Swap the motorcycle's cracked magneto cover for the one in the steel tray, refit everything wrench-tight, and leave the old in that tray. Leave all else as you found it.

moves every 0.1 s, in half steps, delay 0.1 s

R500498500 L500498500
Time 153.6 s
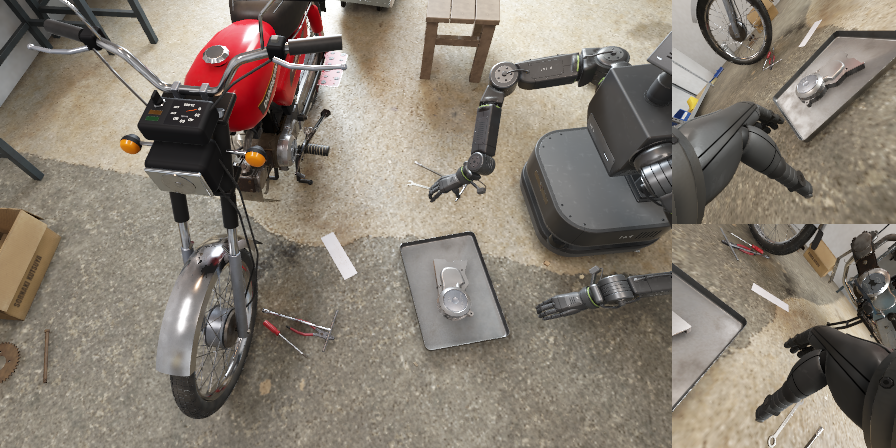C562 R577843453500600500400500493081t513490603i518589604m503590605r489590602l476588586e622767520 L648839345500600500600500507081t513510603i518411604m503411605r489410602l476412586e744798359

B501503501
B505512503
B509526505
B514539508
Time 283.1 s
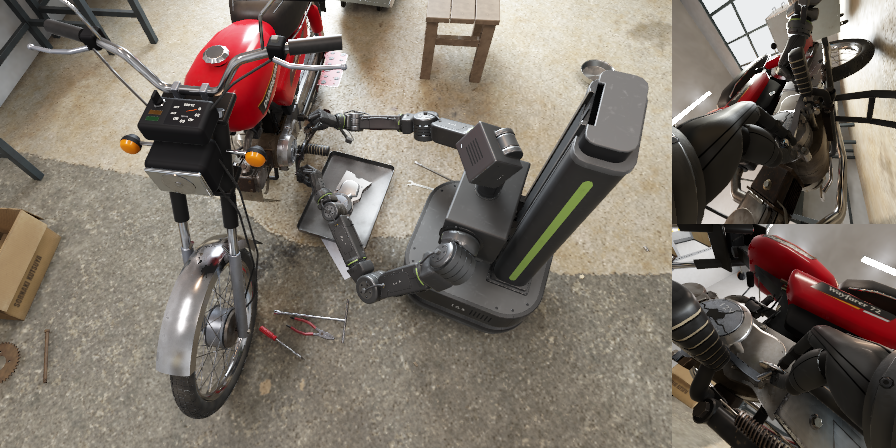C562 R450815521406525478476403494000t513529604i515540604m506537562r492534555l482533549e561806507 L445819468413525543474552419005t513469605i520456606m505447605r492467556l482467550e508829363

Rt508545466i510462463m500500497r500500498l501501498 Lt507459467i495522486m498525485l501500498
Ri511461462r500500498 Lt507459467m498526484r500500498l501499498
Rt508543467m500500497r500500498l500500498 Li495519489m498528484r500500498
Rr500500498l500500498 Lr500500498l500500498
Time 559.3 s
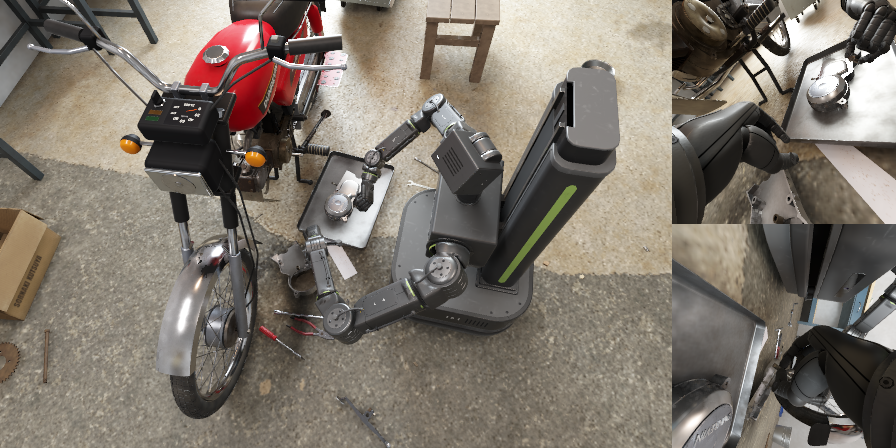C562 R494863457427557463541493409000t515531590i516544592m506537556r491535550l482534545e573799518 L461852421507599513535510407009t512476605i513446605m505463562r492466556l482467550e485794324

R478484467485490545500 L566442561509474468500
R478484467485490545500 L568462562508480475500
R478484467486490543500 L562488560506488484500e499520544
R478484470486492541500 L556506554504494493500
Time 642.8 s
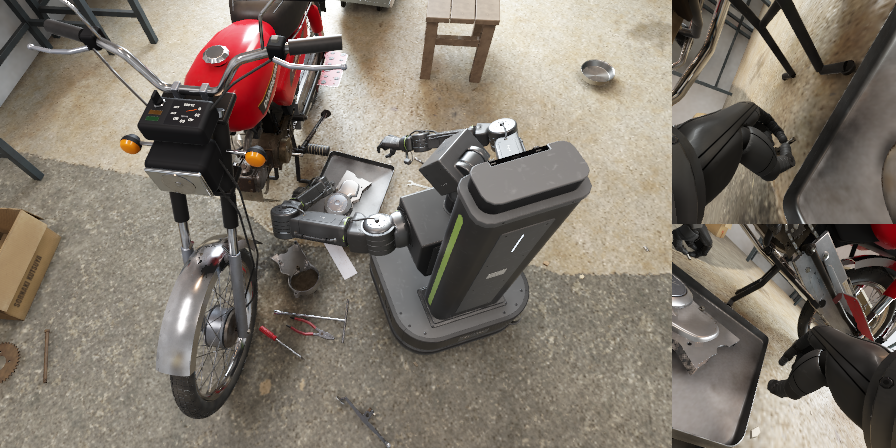C562 R524857518470594516416466543012t513522605i513556606m505536563r492534556l482533550e623795483 L440872471480597483579506439000t515467590i516454591m506463555r491465549l482466545e441790405

Rt500503500i500498500m500501500r499500500l501500500 L559480496511538523500l500500499
Rt501516495i502488496m500500499r500500499l500500499 L549484498514540523500
Rt499492503i498511504m500500501r500500501l500500501 L544488499513540525500
Rt499494502 L540490500516540524500
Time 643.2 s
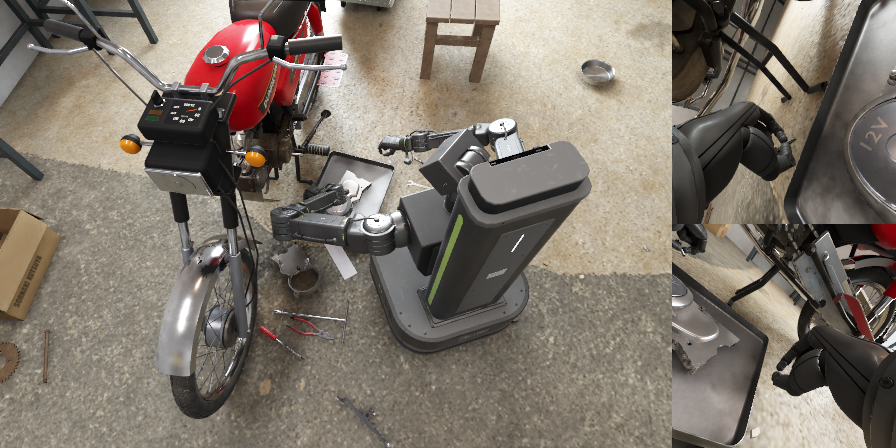C562 R524857518470594516416466543000t514533602i514544602m505537562r492534555l482533549e623795483 L449869470465594496562520424000t515467590i516454591m506463555r491464548l482466544e440791404

L538490502513538525500e501508498
L537490500514538523500t500497499e502504501
L537490500514538523500i500503499
L537492500514540523500t500498499i500502499m500500501r500501501l501500501e501514490
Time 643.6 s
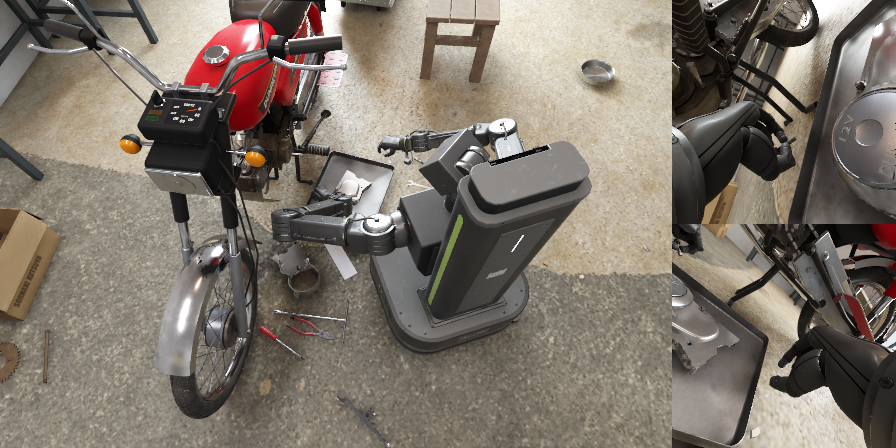C562 R524857518470594516416466543007t513525605i513553605m505537563r492534556l482533550e623795483 L455867471453587513540534415000t515467590i516454591m506463555r491464548l482466544e441792403

L536492502513540525500l501500502e500522479
L534492501514540526500m500500502r500501502e501530469
L534492501516538524500e502532464
L535492499516538524500e502532462
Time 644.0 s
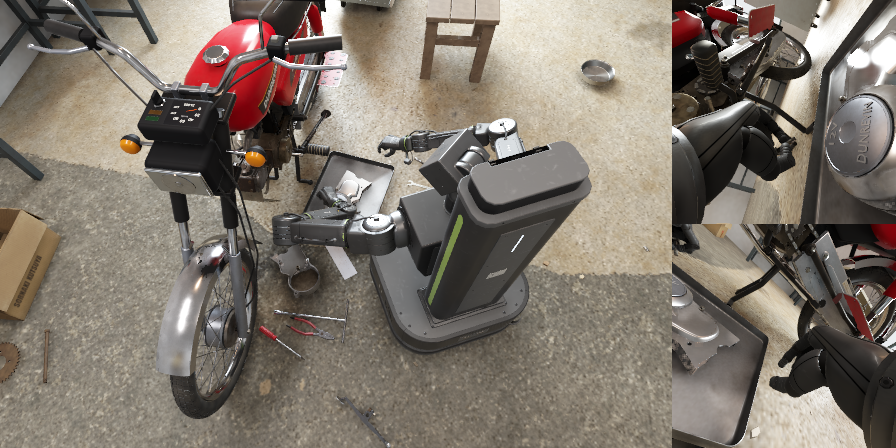C562 R524857518470594516416466543008t513525605i513553605m505537563r492534556l482533550e623795483 L461865472446578531513545412000t515467590i516454591m506463556r492465550l482466545e441795400

L534492501514538523500e502526464
L533492499513540525500t501497498i501504498m500500499r500500499
L533492499514540526500t501496498l500500499
L534492501516540524500t500496498m500500498r500499498
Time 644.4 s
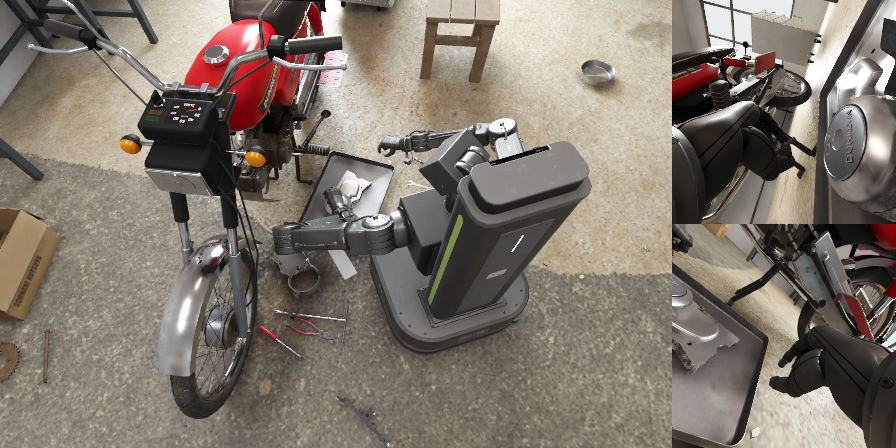C562 R524857518470594516416466543008t513525605i513553605m505537563r492534556l482533550e623795483 L467864473445567549487552415000t515467590i516454591m506463556r492465550l482466546e441799394

L533492502514540523500i500503498
L531492501513536522500t500497499
L521494500510526516500t500498499i500502499m500500501
Lr500501501l500500501
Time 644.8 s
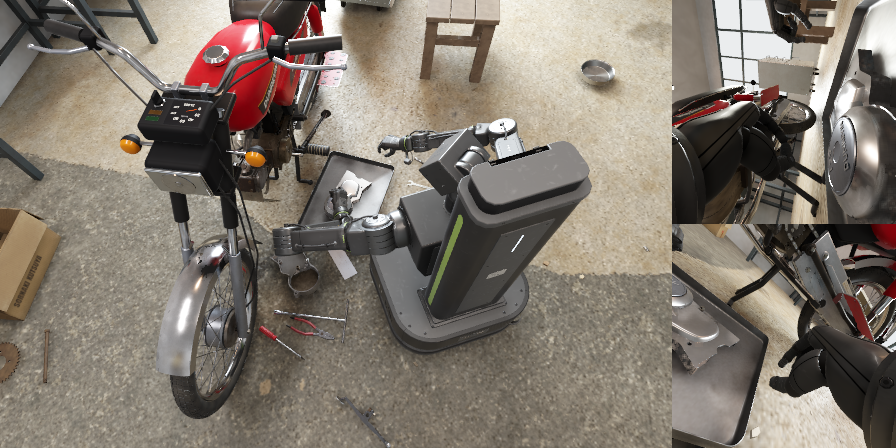C562 R524857518470594516416466543008t513525605i513553605m505537563r492534556l482533550e623795483 L472862474448556565464554424000t515467590i516454591m506463555r492464549l482466545e441800393

Lm500500502
Lr500501502
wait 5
L499500502
hold
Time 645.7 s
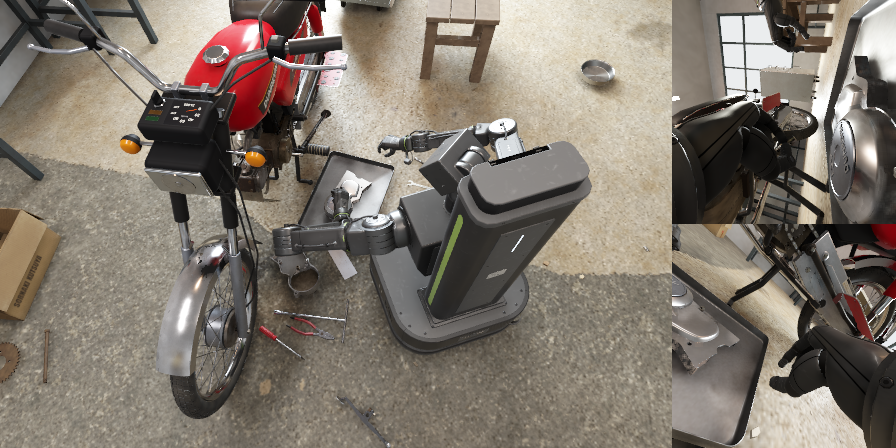C562 R524857518470594516416466543008t513525605i513553605m505537563r492534556l482533550e623795483 L473862474450553569458555428000t515467590i516454591m506463557r492466551l482466546e441800393

hold
hold
L511496499503514508500
L521494500510526516500
L528492501513536522500
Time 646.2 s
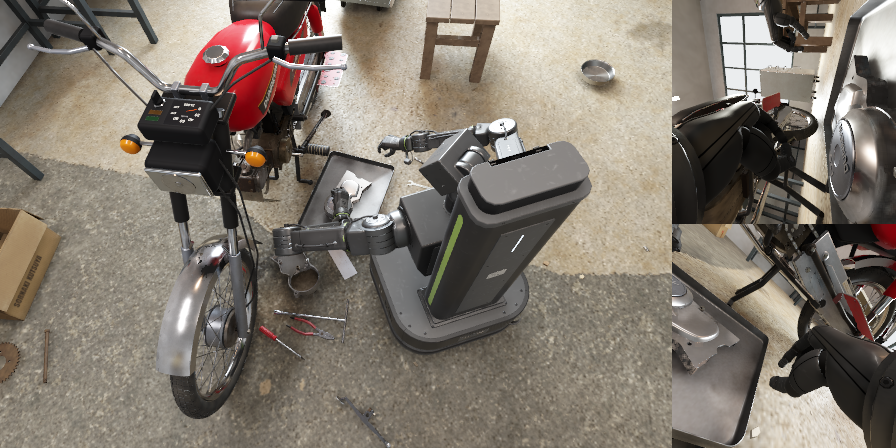C562 R524857518470594516416466543008t513525605i513553605m505537563r492534556l482533550e623795483 L474862474451552570456555428000t515467590i516454591m506463557r492466551l482466546e441800393

L530490502514538523500e499494507
L531492501513538525500e498490511
R500496497 L530492502514540526500e498490511
R494488489496498499500 L531492504514540526500
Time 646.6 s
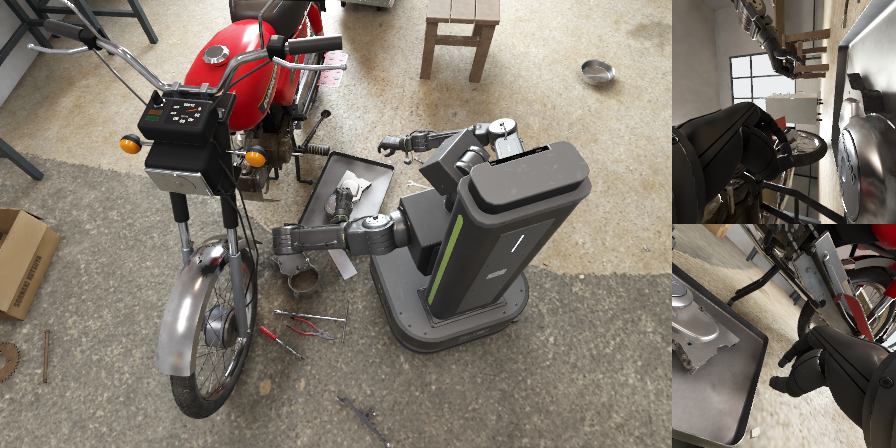C562 R524857518470594516416466543008t513525605i513553605m505537563r492534556l482533550e623795483 L478860475459542581438553442000t515467590i516454591m506463557r492466551l482466546e441799393

R487478475490498496500 L530492502513540525500
R478466462485496492500 L531490504513538525500
R474458451479496490500 L530492502513538525500
R471454445478494489500 L530490505514540523500
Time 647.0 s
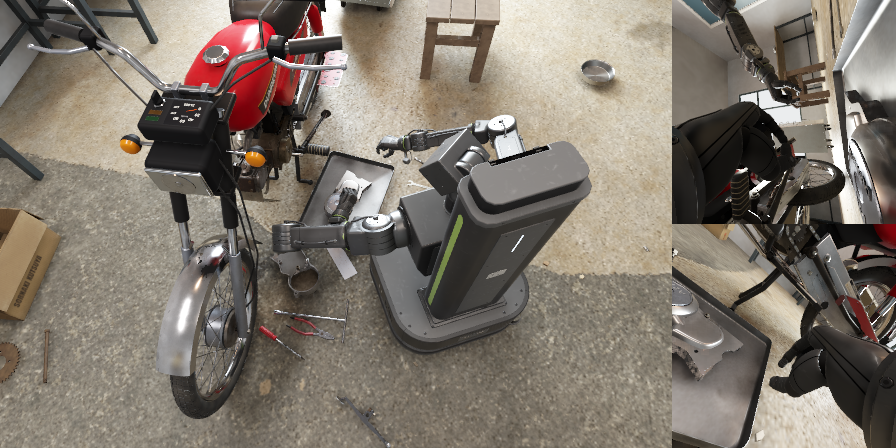C562 R522854515471595511415469544008t513525605i513553605m505537563r492534556l482533550e622791484 L485859476476529593418545465000t515467590i516454591m506463557r492466551l482466546e440797395

R468452443475494489500 L529492504514540523500
R468452443475494489500 L530490505514540523500
R468450443475494489500 L530490505513538525500
R469450441478494489500 L529490507513538525500e501490517
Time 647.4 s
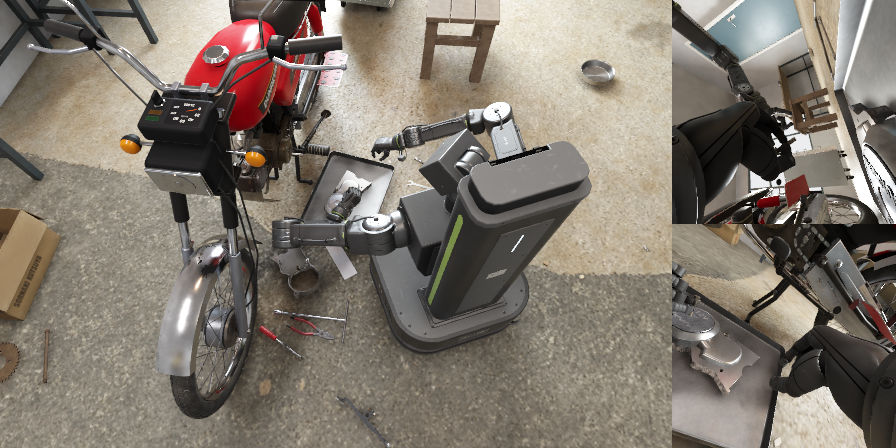C562 R518848506477597500413479544008t513525605i513553605m505537563r492534556l482533550e615779487 L490857476492520598408536486000t515467590i516454592m506463557r492466551l482466546e440796398

R469452441478494489500e452426498 L527490505513538525500
R468456440478494489500e453444496 L527490505513540525500
R466464441478494492500e457458494 L530490505513540525500
R469480444483494493500 L530490505513540525500
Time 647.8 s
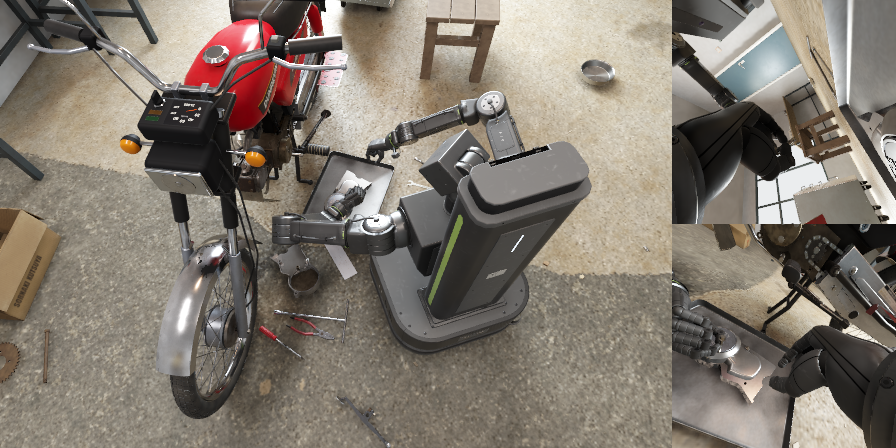C562 R512839495484598484410492543008t513525605i513553605m505537563r492534556l482533550e608767487 L496855477515511598403520512000t515467590i516454592m506463557r492466551l482466546e440794401

R471498448488496495500 L529490507513538525500
R476514455e474522499 L524490505511532521500
R479522460e486538501 L519492506510524516500
R482528463 L513494503505516510500
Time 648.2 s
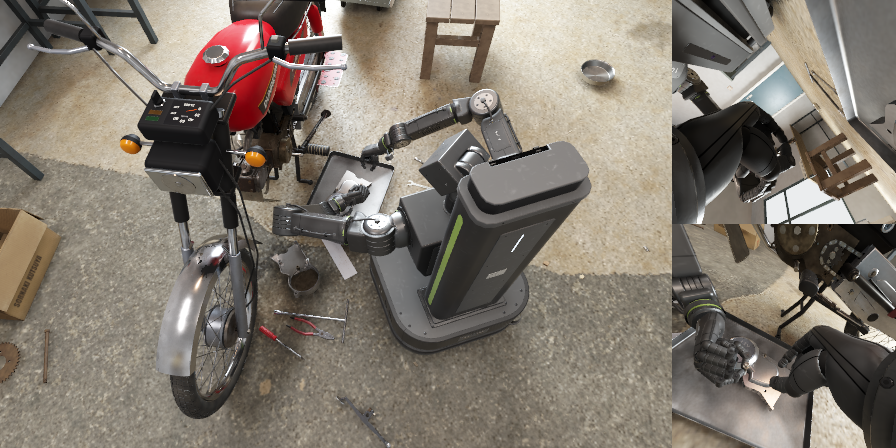C562 R507837486488596476409499541008t513525605i513553605m505537563r492534556l482533550e602765486 L501854478535508593406505535000t515467590i516454592m506463557r492466551l482466546e441790407

R482528466499500502500
R485526471
R489520479
R493512486
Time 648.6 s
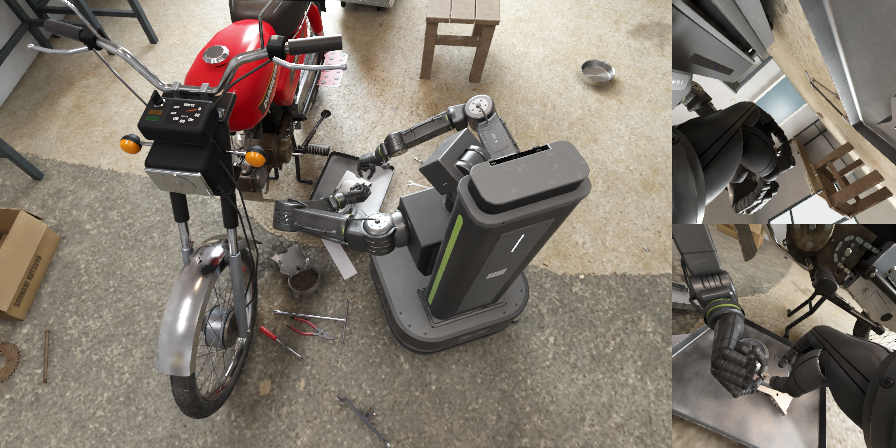C562 R504842480488596476409499541008t513525605i513553605m505537563r492534556l482533550e599771486 L503853479541507591409500541000t515467590i516454592m506463557r492466551l482466546e442789409

hold
hold
hold
hold
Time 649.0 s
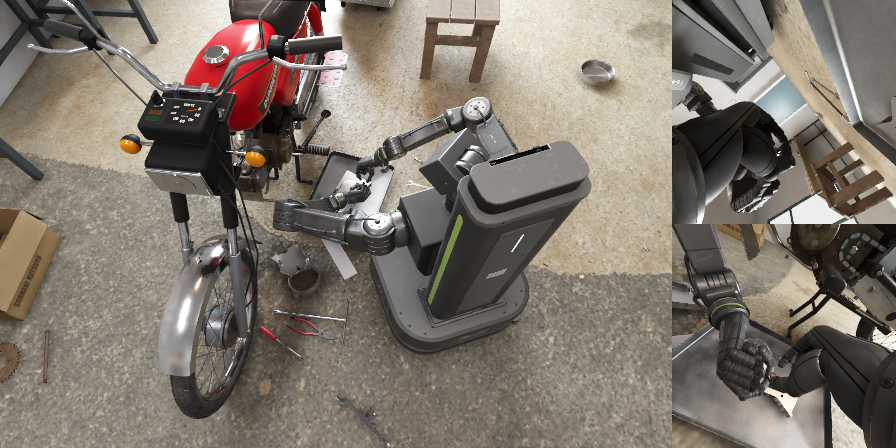C562 R503844478488596475409499541008t513525605i513553605m505537563r492534556l482533550e598772486 L503853479541507591409500541000t515467590i516454592m506463557r492466551l482466546e442789409

R500500500501492498500
R498502499503484497500
R497504497505474497500
R495506496507466495500
R494510495507464495500
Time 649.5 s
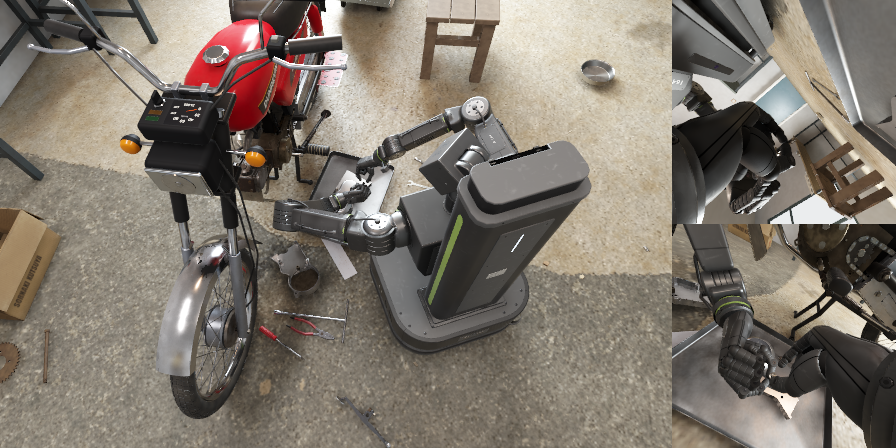C562 R503844478491597476407500536008t513525605i513553605m505537563r492534556l482533550e597771486 L503853479541507591409500541000t515467590i516454592m506463557r492466551l482466546e442789409

R494512495505468497500
R498514496504478498500
R498512499
R500512500
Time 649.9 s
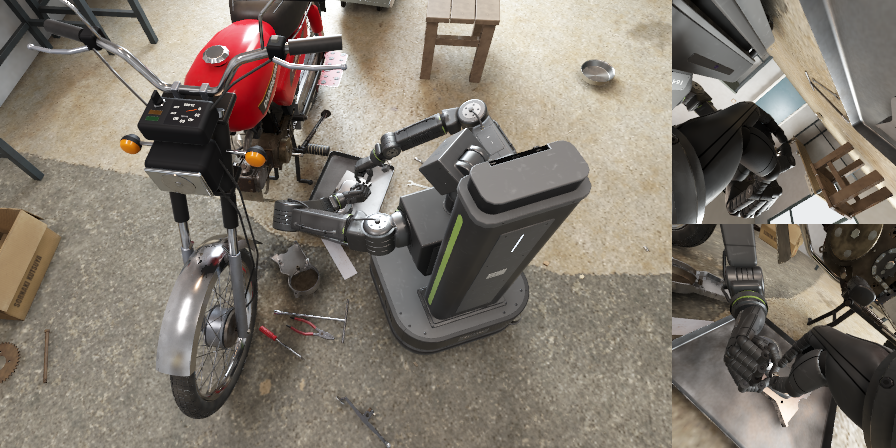C562 R502846478498598478401501516008t513525605i513553605m505537563r492534556l482533550e595774485 L503853479541507591409500541000t515467590i516454592m506463557r492466551l482466546e442789409

R500508500
hold
hold
hold
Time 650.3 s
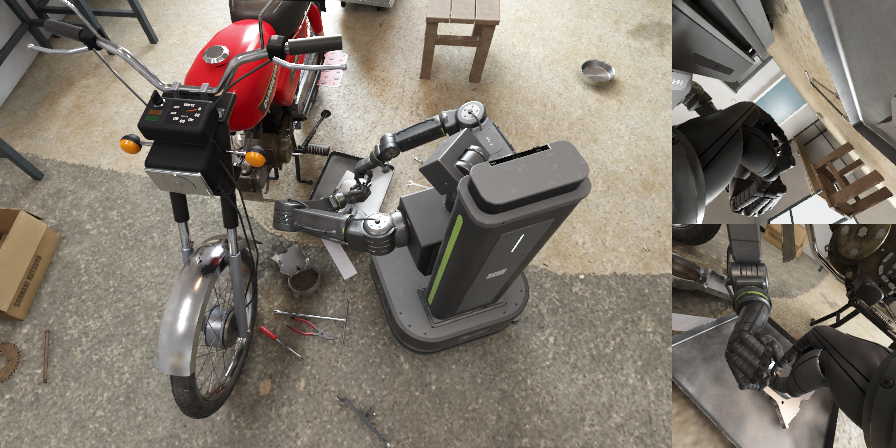C562 R502848478498598479401501514008t513525605i513553605m505537563r492534556l482533550e594776485 L503853479541507591409500541000t515467590i516454592m506463557r492466551l482466546e442789409

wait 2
Rt500506500i500496500
hold
Ri501495500
Rt500500499i501495500
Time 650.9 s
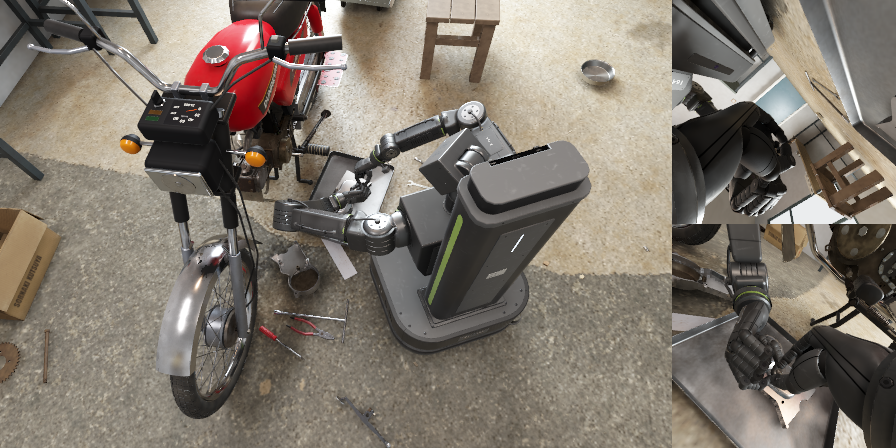C562 R502848478498598479401501514002t513529605i513550605m505537563r492534556l482533550e594776485 L503853479541507591409500541000t515467590i516454591m506463557r492466551l482466546e442789409

Ri501495500
Rt500506499i500497499m500500499l500500499
Rt500508498m500500498r500500498l500500498
Ri500498498m500500497
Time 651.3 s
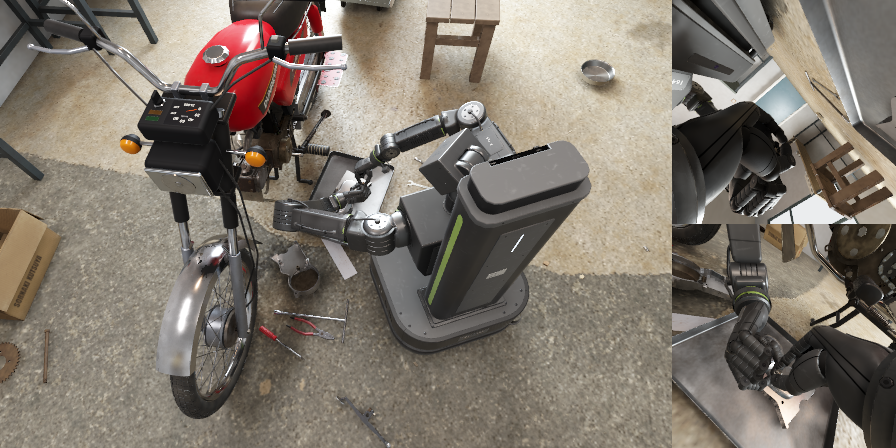C562 R502848478498598479401501514001t513529605i514548606m505537562r492534555l482533550e594776485 L503853479541507591409501541000t515467590i516454592m506463557r492466551l482466546e442789409

Ri501496499r500500497l501500498
Rt501505499m500500497l501500498
hold
hold
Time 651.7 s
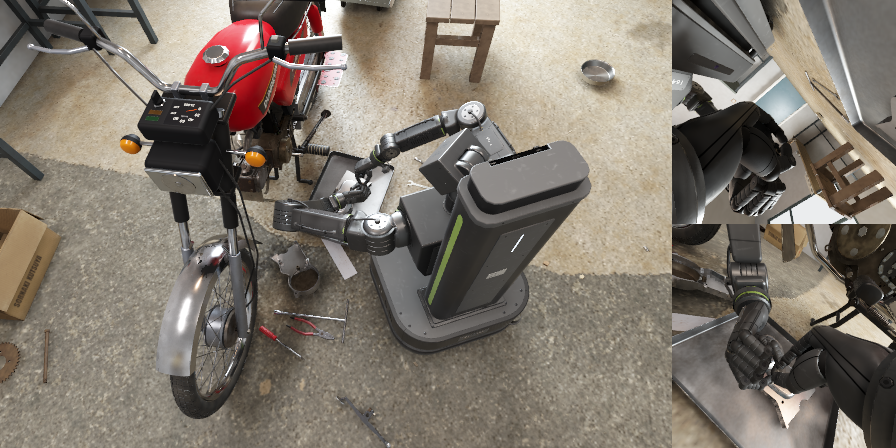C562 R502848478498598479401501514000t513531604i514548606m505537559r492534552l482533547e594776485 L503853479541507591409501541000t515468591i516454591m506463557r492466551l482466546e442789409

Rt500504499m500500499r500501499l500501499
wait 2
Lt499499499i500501499
Lt500500501i500501500
Lt500501500i500499500
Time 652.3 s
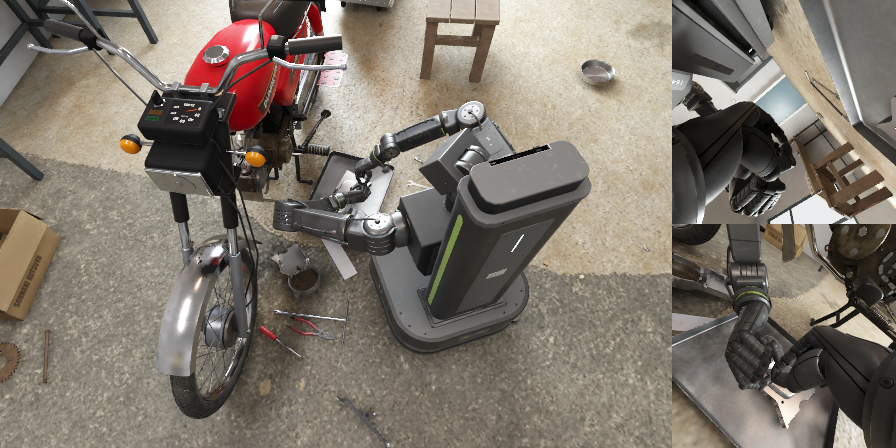C562 R502848478498598479401501514000t513531604i514548606m505537558r492534551l482534546e594776485 L503853479541507591409501541000t515468591i516454591m506463557r492466551l482466546e442789409

Lt500502500i500498500
Lt500503499i500497500
Lt500503500i499496500
Lt500506500i499493500m500500502r500500502l500500501
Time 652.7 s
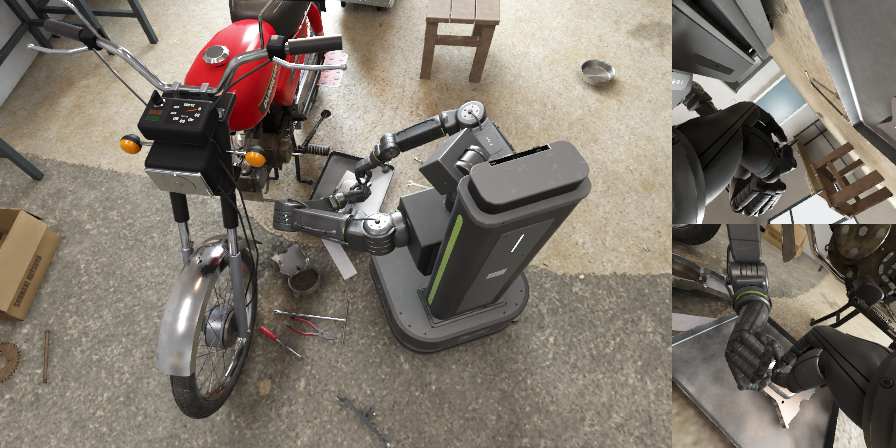C562 R502848478498598479401501514000t513531604i514548606m505537558r492534551l482534546e594776485 L503853479541507591409501541000t515470591i516452591m506463557r492466551l482466546e442789409

Lm500500504l501501502
Lm500500504l500501503
Lm499500503r500500502
Lm499500502l500501502
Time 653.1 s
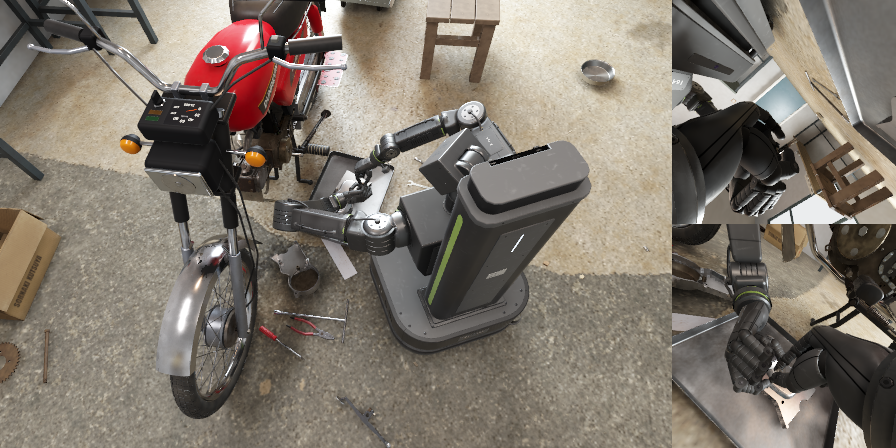C562 R502848478498598479401501514000t513531604i514548606m505537558r492534551l482534546e594776485 L503853479541507591409501541008t515475591i515446591m506463561r492466553l482467548e442789409

Lr500500502l500500501
Lm500500501
Ll501500501
L500500497
L497498495
L495498488
L492496482
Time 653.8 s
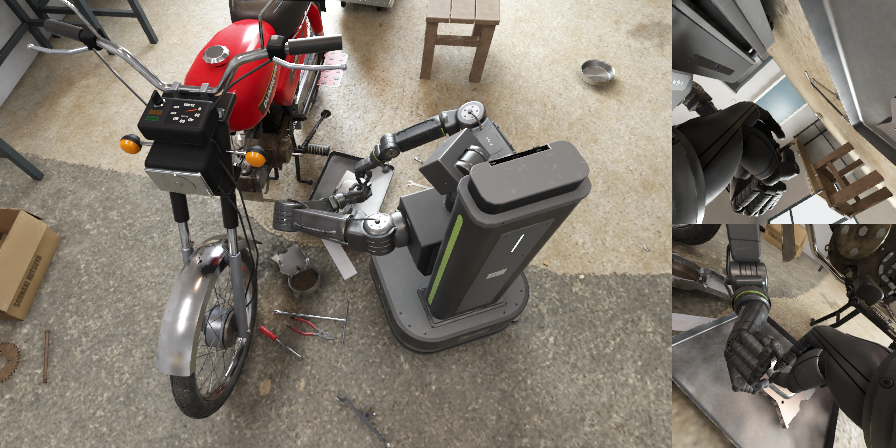C562 R502848478498598479401501514000t513531604i514548606m505537558r492534551l482534546e594776485 L503853478541507591409500541009t515476591i515446591m505463562r492466555l483467550e442789409

L488496474
L482496463
L480496456
L482496457
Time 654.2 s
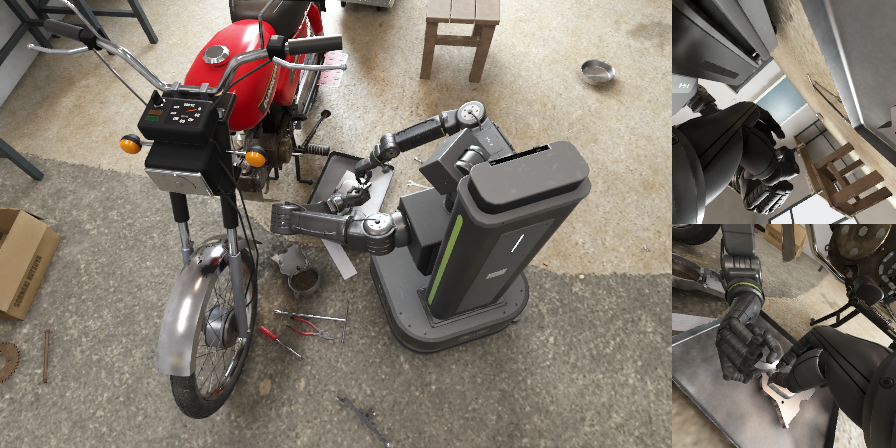C562 R502848478498598479401501514000t513531604i514548606m505537558r492534551l482534546e594776485 L501853473541507591409500541009t515476591i515446591m505463562r492466555l483467550e441788406

L487496470
hold
hold
hold
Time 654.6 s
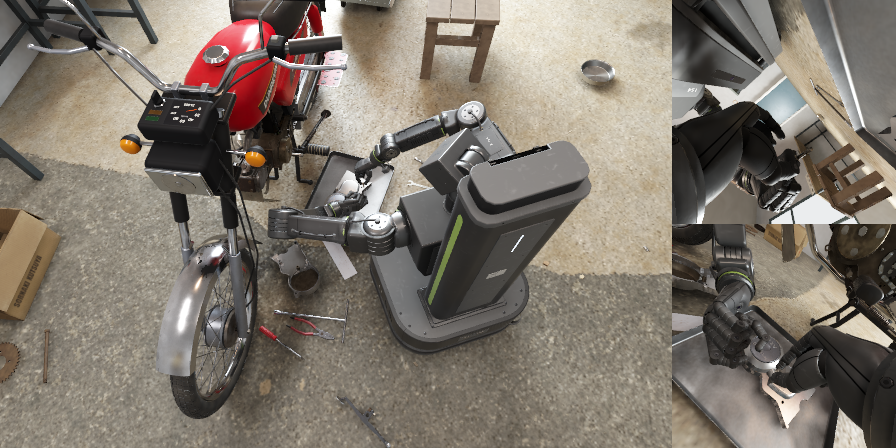C562 R502848478498598479401501514000t513531604i514548606m505537558r492534551l482534546e594776485 L498853468541507591409500541009t515476591i515446591m505463562r492466555l483467550e439786401

hold
R502506510499508502500 L500496497502490501500t499506500i499494500
R501512520499516504500 L500494497503480503500
R502520534498526506500 L500492494502468504500
R501524541496534507500e510522501 L498492493503460505500
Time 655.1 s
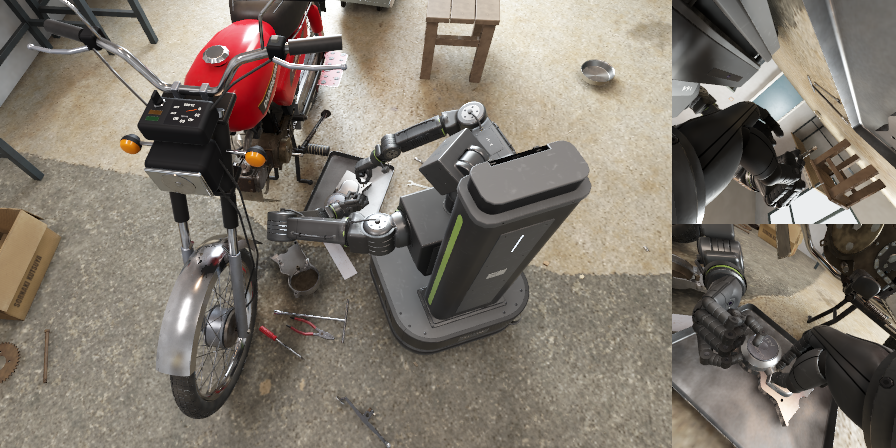C562 R502850479496598478402500520000t513531604i514548606m505537558r492534551l482534546e594776485 L498852468535507593406499535016t514481591i514440591m505463562r492466555l483467550e438786399

R502526547495538509500 L498490493500454506500
R502528547495540509500 L498490493500452506500
R500528548496540510500 L497486495496452507500
R502530547496538510500 L495488493493452508500
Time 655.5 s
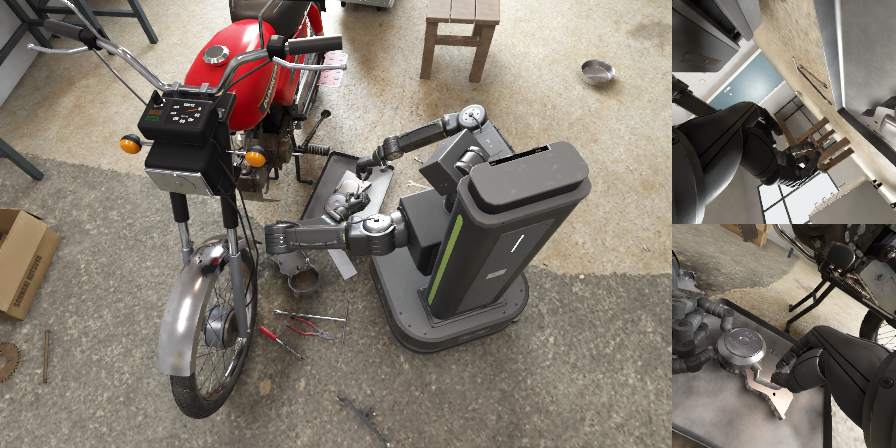C562 R502854487487596477409497540000t513531604i514548606m505537558r492534551l482534546e596780485 L497851468509507599400496509017t514482591i514440591m505463562r492466555l483467550e437789390

R501534541495534509500 L495488493489454509500
R502534534496528507500 L495488493485454508500
R500538524499520504500 L495488493481456507500
R501536517500514503500 L494488495478458504500
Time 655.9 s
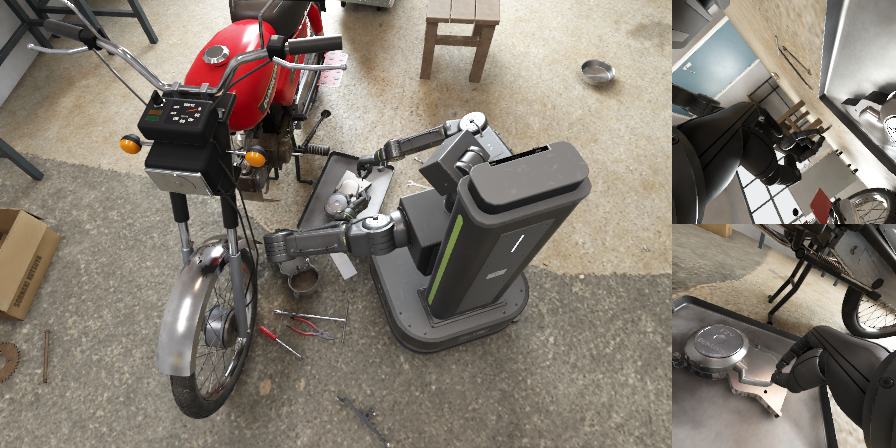C562 R502860494478595478418494557000t513531604i514548606m505537558r492534551l482534546e598788484 L495849467481514597402492482017t514482591i514440591m505463562r492466555l483467550e437791384

R501538508500508503500 L491488495472462502500
R500536506 L490490496469464499500e498490514
R500536500 L487490497464466495500e497484519
R500534500 L486492495463470491500
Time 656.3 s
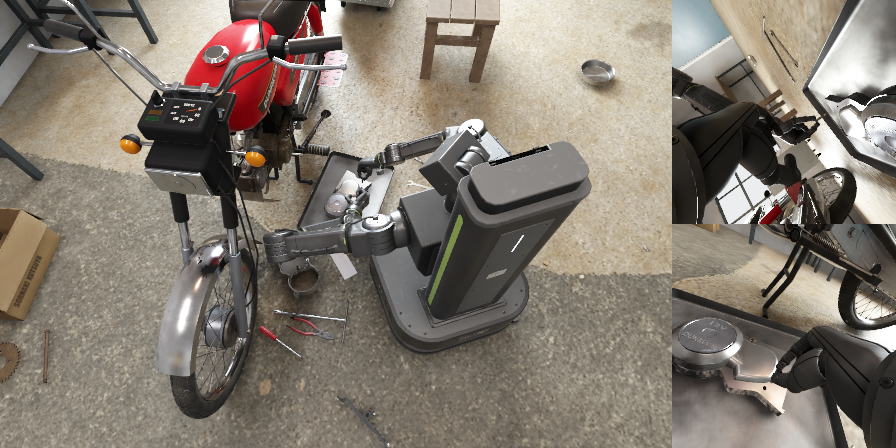C562 R502867496476595479421494561000t513531604i514548606m505537558r492534551l482534546e598794483 L493848466460529587408486462017t514482591i514440591m505463562r492466555l483467550e437790384

R500528500 L483494495461474487500
R500520500 L480496496461476484500
R500512500 L479500497462480480500
L476504500463482476500
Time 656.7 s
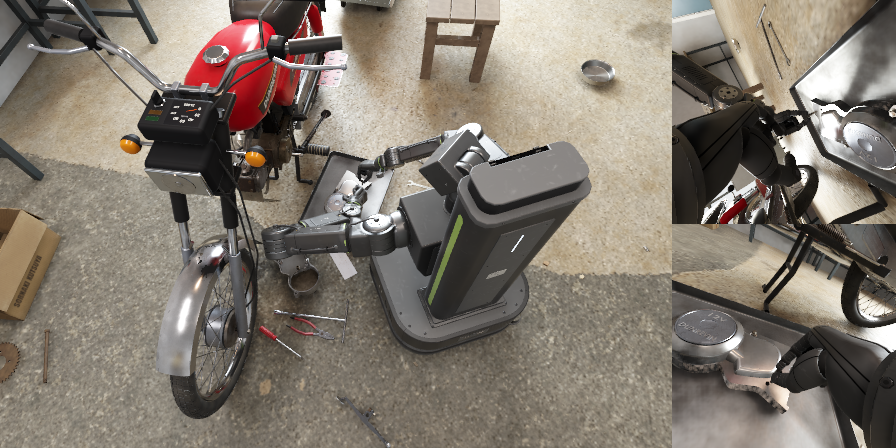C562 R501871496476595479421493561000t513531604i514548606m505537558r492534551l482534546e597797481 L490847465451547573413484453017t514482591i514440591m505463562r492466555l483467550e436787386

L473508500463486473500
L472512502463488470500
L470516501462492467500
L470518501464498466500
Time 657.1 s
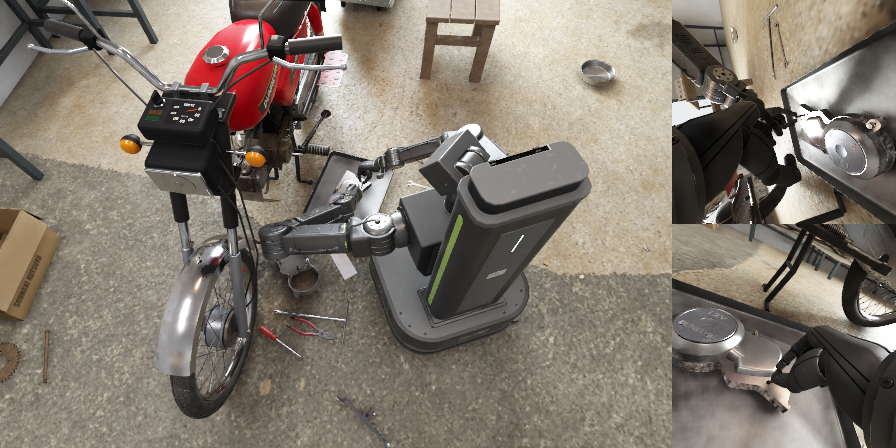C562 R502872496476595479421493561000t513531604i514548606m505537558r492534551l482534546e597798481 L486850464454569556415485449017t514482591i514440591m505463562r492466555l483467550e435782385

L470520501468504464500
L472520502471508464500
L473516503477508469500
L479512503483508474500e499482513
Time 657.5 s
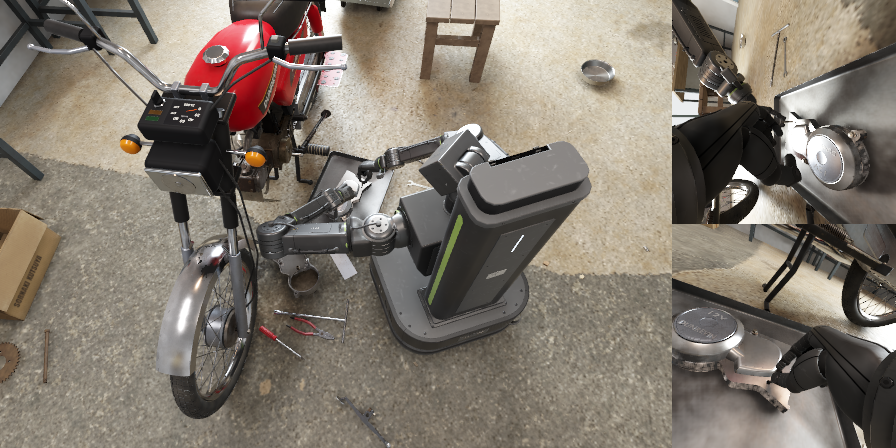C562 R502872496476595479421493561000t513531604i514548606m505537558r492534551l482534546e597798481 L481854464470586541413493452017t514482591i514440591m505463562r492466555l483467550e435778383

L487506502490504484500
hold
hold
hold
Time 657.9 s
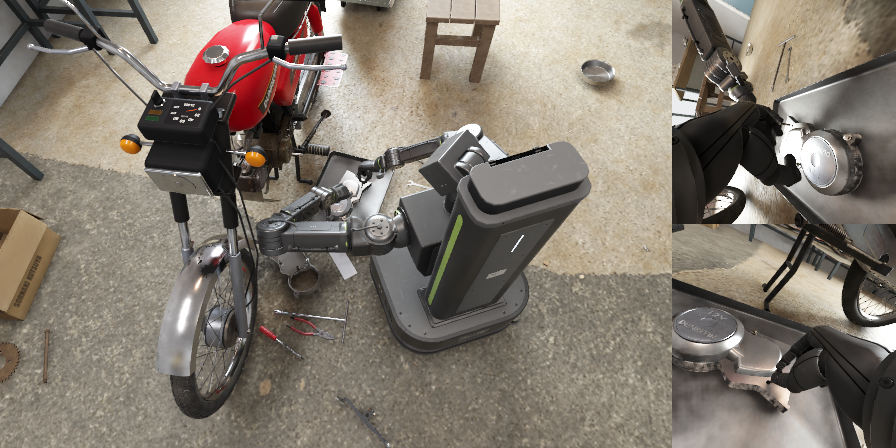C562 R502872496476595479421493561000t513531604i514548606m505537558r492534551l482534546e597798481 L479856464483592535411500455017t514482591i514440591m505463562r492466555l483467550e435775385

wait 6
R498500499
R497502497
R495504496
R497506497
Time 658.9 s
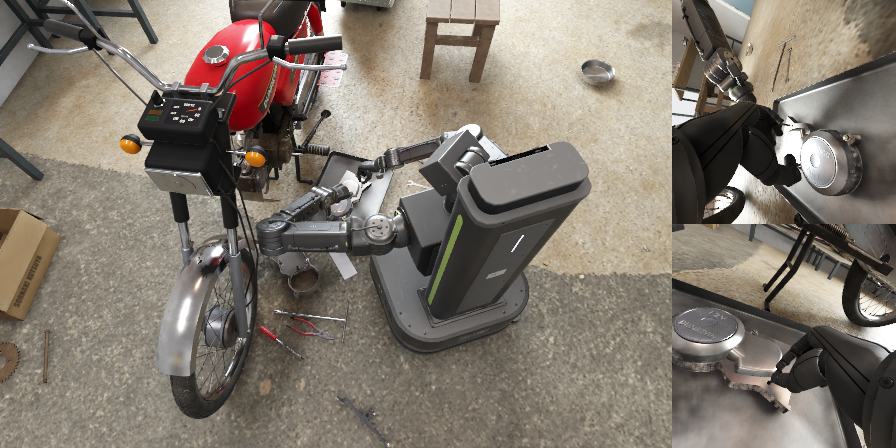C562 R501872495476595479421493561000t513531604i514548606m505537558r492534551l482534546e596798481 L479856464483592535411500455017t514482591i514440591m505463562r492466555l483467550e435775385

hold
R500504497
hold
hold
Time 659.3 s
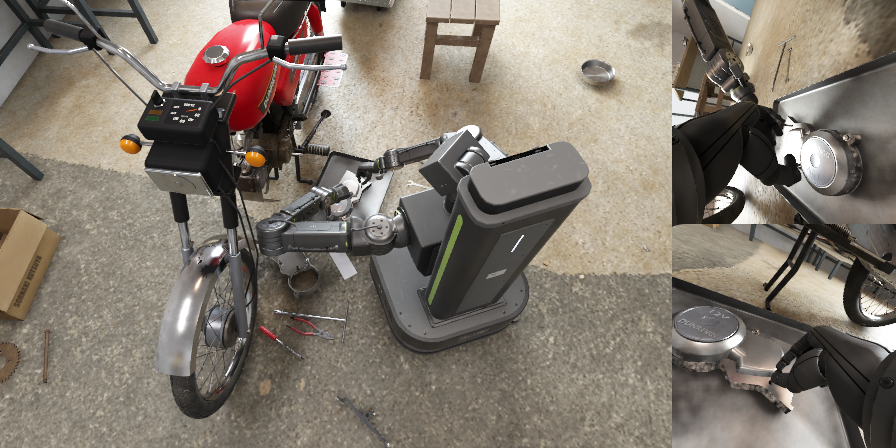C562 R501873495476595479421493561000t513531604i514548606m505537558r492534551l482534546e596799481 L479856464483592535411500455017t514482591i514440591m505463562r492466555l483467550e435775385

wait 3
R500502500
R500504500
R500508500e491498498
R500510500
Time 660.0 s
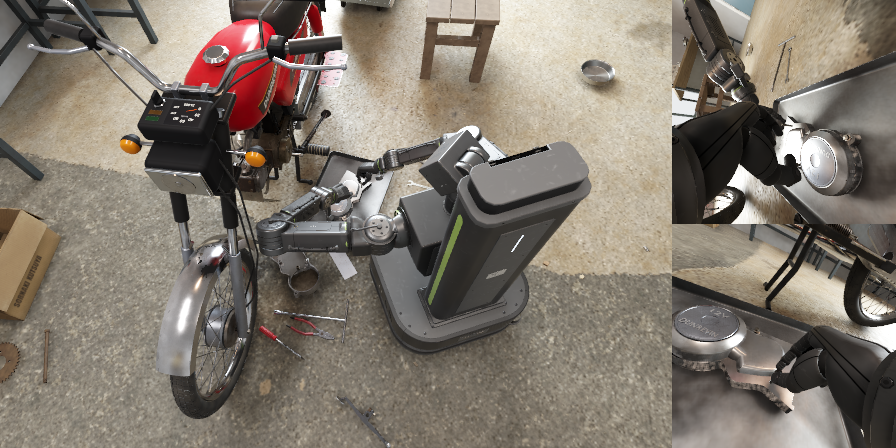C562 R501874495476595479421493561000t513531604i514548606m505537558r492534551l482534546e596800480 L479856464483592535411500455017t514482591i514440591m505463562r492466555l483467550e435775385

R500512500
R500512500
R501510498
R501508498
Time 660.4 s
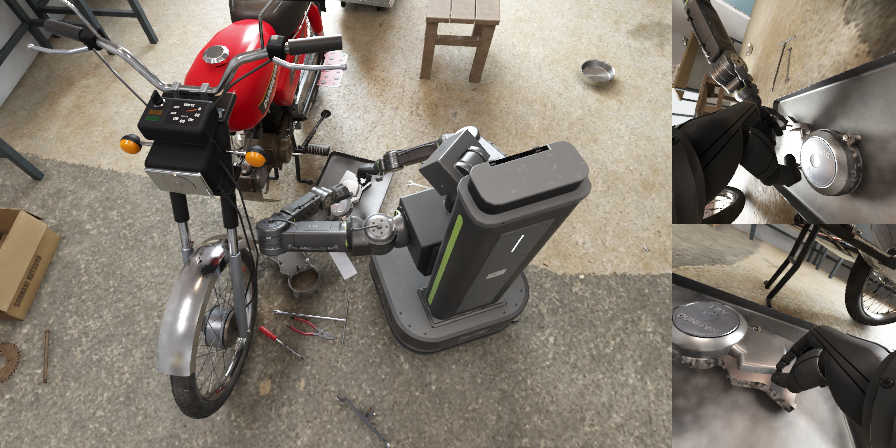C562 R501876495476595479421493561000t513531604i514548606m505537558r492534551l482534546e594800480 L479856464483592535411500455017t514482591i514440591m505463562r492466555l483467550e435775385

hold
hold
hold
hold
Rt500502499i500498499
